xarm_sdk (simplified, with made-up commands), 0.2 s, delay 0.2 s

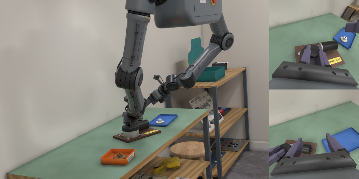R 422 -265 146, 81 -4 -58, -5 -100 0, 80. L 435 -95 86, 65 -57 -51, -66 -75 0, 26. Base. Camera -769 1451 614, 59 -79 -18, -81 -58 -10
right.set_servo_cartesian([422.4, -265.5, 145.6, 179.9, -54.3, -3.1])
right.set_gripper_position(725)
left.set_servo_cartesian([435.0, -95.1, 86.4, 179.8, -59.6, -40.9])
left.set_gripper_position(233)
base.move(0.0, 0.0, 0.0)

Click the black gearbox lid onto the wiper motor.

right.set_servo_cartesian([422.2, -266.5, 146.2, 179.8, -54.2, -3.0])
left.set_servo_cartesian([434.8, -94.7, 84.1, 180.1, -58.2, -41.1])
left.set_gripper_position(0)
base.move(0.3, -0.2, 0.0)
